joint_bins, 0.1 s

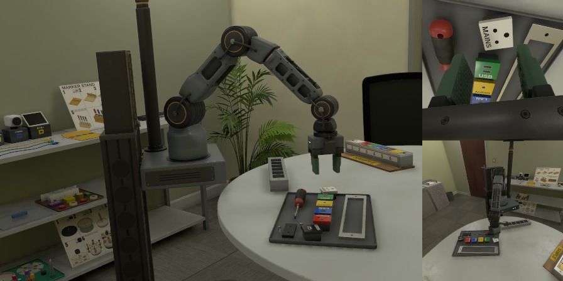R joints 33 38 96 0 45 59, 468 -266 100, 0 0 -100, 100 -3 0, 53. Torso joints 463. Base. Camera 11 -1572 483, 8 98 -20, 99 -10 -7

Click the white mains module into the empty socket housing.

127 132 126 128 125 130 143 128 128 128 128
